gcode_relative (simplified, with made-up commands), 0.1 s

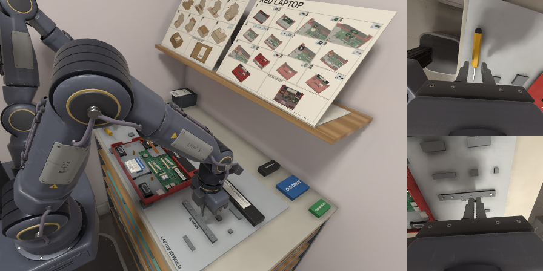R 424 -328 67, 0 0 -100, 1 -100 0, 5. L 327 298 56, 0 0 -100, 99 14 0, 29. Base. Camera 134 -632 620, 53 64 -55, 81 -58 10

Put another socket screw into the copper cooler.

T1 G91 G1 X3.3 Y21.5 Z0.7 A0.0 B0.0 C0.0 S0.0
